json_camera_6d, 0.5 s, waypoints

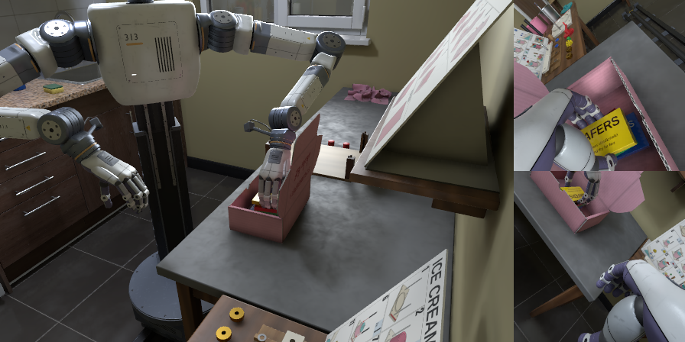R -314 77 874, 1 91 41, 99 4 -12, 68, tips 15 5 125, 21 88 125, 4 88 125, -13 89 122, -28 90 109. L 35 73 1027, 2 88 47, 32 -45 83, 50, tips 15 -16 124, 21 -80 126, 4 -82 125, -12 -84 122, -27 -76 109. Base. Camera 602, -2 -88 -47
{"right": {"position": [-0.314, 0.077, 0.874], "rotation": [0.124, -0.406, 0.905, 0.992, 0.037, -0.119], "gripper": 0.068, "thumb": [0.015, 0.005, 0.125], "index": [0.021, 0.088, 0.125], "middle": [0.004, 0.088, 0.125], "ring": [-0.013, 0.089, 0.122], "little": [-0.028, 0.090, 0.109]}, "left": {"position": [0.035, 0.073, 1.027], "rotation": [-0.947, -0.134, 0.293, 0.322, -0.452, 0.832], "gripper": 0.050, "thumb": [0.015, -0.016, 0.124], "index": [0.021, -0.080, 0.126], "middle": [0.004, -0.082, 0.125], "ring": [-0.012, -0.084, 0.122], "little": [-0.027, -0.076, 0.109]}, "base": [0.000, 0.000, 0.000]}

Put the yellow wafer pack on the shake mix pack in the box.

{"right": {"position": [-0.314, 0.077, 0.874], "rotation": [0.124, -0.406, 0.905, 0.992, 0.037, -0.119], "gripper": 0.068, "thumb": [0.015, 0.005, 0.125], "index": [0.021, 0.088, 0.125], "middle": [0.004, 0.089, 0.125], "ring": [-0.013, 0.089, 0.121], "little": [-0.028, 0.090, 0.109]}, "left": {"position": [0.035, 0.074, 1.027], "rotation": [-0.947, -0.134, 0.293, 0.321, -0.453, 0.832], "gripper": 0.055, "thumb": [0.015, -0.013, 0.124], "index": [0.021, -0.084, 0.126], "middle": [0.004, -0.086, 0.125], "ring": [-0.012, -0.087, 0.122], "little": [-0.027, -0.080, 0.109]}, "base": [0.000, 0.000, 0.000]}
